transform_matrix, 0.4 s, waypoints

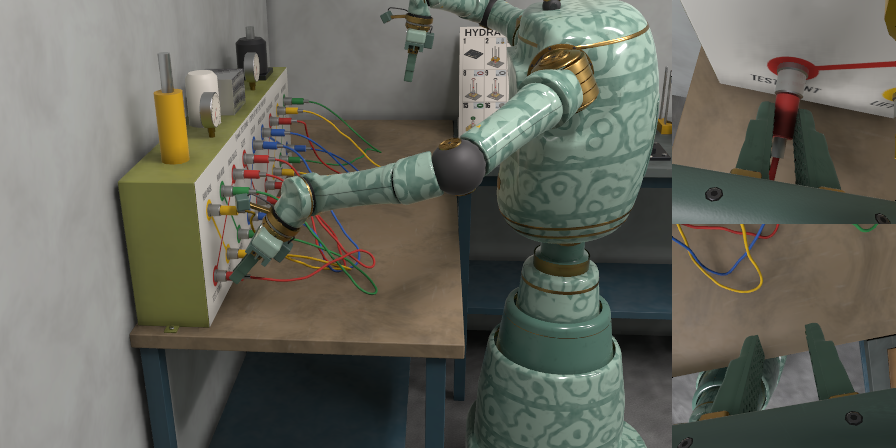R 365 -328 1116, 18 0 -98, 0 -100 0, 34. L 658 404 902, 65 0 -76, -1 -100 0, 16. Base. Camera 284 1772 1586, 12 -91 -39, -99 -12 -3
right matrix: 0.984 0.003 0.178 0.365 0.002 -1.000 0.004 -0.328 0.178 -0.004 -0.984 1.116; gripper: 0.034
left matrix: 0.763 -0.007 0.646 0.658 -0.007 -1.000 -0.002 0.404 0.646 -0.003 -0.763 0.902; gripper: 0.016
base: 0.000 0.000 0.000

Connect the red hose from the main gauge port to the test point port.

right matrix: 0.984 0.005 0.180 0.367 0.004 -1.000 0.007 -0.329 0.180 -0.007 -0.984 1.115
left matrix: 0.762 -0.010 0.648 0.674 -0.010 -1.000 -0.004 0.405 0.648 -0.003 -0.762 0.902; gripper: 0.000
base: 0.000 0.000 0.001
